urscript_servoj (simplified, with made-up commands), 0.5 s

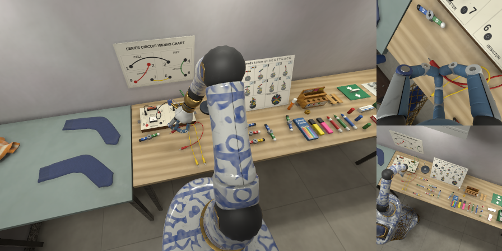R joints 4 41 0 105 36 43 45, 515 69 113, -1 40 -92, 22 -89 -40, 3, tips 0 -9 131, 9 4 133, -9 4 132. Torso joints 577. Base. Head -14 53. Camera 12 133 813, 58 -15 -80, -24 -97 0
servoj([0.0684, 0.7095, -0.0015, 1.8318, 0.6293, 0.7516, 0.7806])
rq_move(250)
set_thumb([0.000, -0.009, 0.131])
set_index([0.009, 0.004, 0.133])
set_middle([-0.009, 0.004, 0.132])
set_torso([0.577])
set_base([0.000, 0.000, 0.0000])
set_head([-0.2453, 0.9245])

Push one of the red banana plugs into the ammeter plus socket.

servoj([-0.7347, 0.6976, -0.4158, 1.7628, 0.1766, 0.5667, 1.4605])
rq_move(255)
set_thumb([0.000, -0.009, 0.132])
set_index([0.005, 0.003, 0.130])
set_middle([-0.006, 0.003, 0.130])
set_base([0.000, 0.000, -0.0002])
set_head([-0.2462, 0.9216])
